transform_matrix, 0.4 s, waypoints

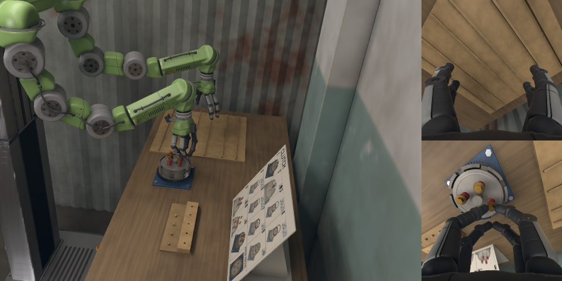R 558 -5 102, 8 -5 -100, 50 87 0, 9, tips 18 -12 146, 18 13 146, -18 8 146, -18 -6 147. L 593 342 121, 0 0 -100, -71 71 0, 126, tips 18 76 146, 18 -76 146, -18 -71 147, -18 72 147. Base. Camera 716 -1354 975, -4 86 -51, 99 9 8
right matrix: -0.863 0.499 0.080 0.558 0.497 0.867 -0.047 -0.005 -0.093 0.000 -0.996 0.102; gripper: 0.009; thumb: 0.018 -0.012 0.146; index: 0.018 0.013 0.146; middle: -0.018 0.008 0.146; ring: -0.018 -0.006 0.147
left matrix: -0.705 -0.709 -0.001 0.593 -0.709 0.705 -0.003 0.342 0.003 -0.001 -1.000 0.121; gripper: 0.126; thumb: 0.018 0.076 0.146; index: 0.018 -0.076 0.146; middle: -0.018 -0.071 0.147; ring: -0.018 0.072 0.147
base: 0.000 0.000 0.000

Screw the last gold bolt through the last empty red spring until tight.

right matrix: -0.961 -0.260 0.096 0.560 -0.259 0.966 0.022 0.008 -0.098 -0.004 -0.995 0.103; gripper: 0.015; thumb: 0.018 -0.015 0.146; index: 0.018 0.014 0.146; middle: -0.018 0.013 0.146; ring: -0.018 -0.011 0.147
left matrix: -0.705 -0.709 -0.001 0.593 -0.709 0.705 -0.002 0.342 0.003 0.000 -1.000 0.122
